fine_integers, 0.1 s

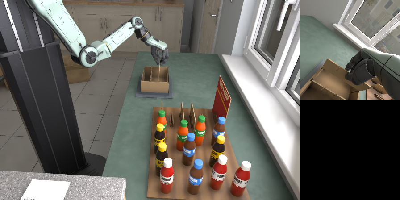R 129 614 944, 6 5 -100, 74 66 8, 0, tips 20 45 148, 31 62 150, 8 63 149, -13 52 67. Base. Camera 944 -266 1467, -59 58 -55, 70 72 1
12892,61416,94447,12713,28302,1131,0,1957,4514,14786,3118,6230,14970,769,6297,14939,-1341,5205,6733,0,0,0

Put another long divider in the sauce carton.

12862,61422,93528,12816,28337,1100,0,2049,5507,14482,2981,5746,14797,792,5884,14692,-1340,5214,6736,8,-1,0
